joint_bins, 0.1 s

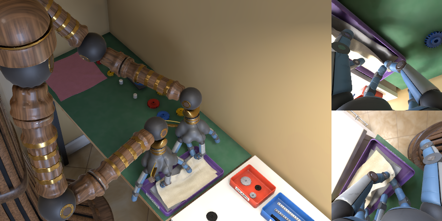R joints -67 -23 46 110 5 -96 -74, 442 -284 833, 2 -19 -98, -13 97 -19, 0, tips 0 -1 176, 121 0 174, 1 19 176, -121 0 174. L joints -11 33 -49 60 30 -75 -29, 614 -205 836, 3 -19 -98, -18 97 -19, 0, tips 0 3 177, 121 0 174, -1 -15 176, -121 0 174. Torso joints 575. Base. Camera 47 -1104 2297, 29 59 -75, 91 -41 3

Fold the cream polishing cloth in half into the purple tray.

128 128 128 128 128 128 128 33 128 124 128 132 128 124 128 130 129 127 128 127 128 128 128 128 128 128 128 32 128 131 128 131 128 125 128 126 129 125 128 125 128 128 128 128
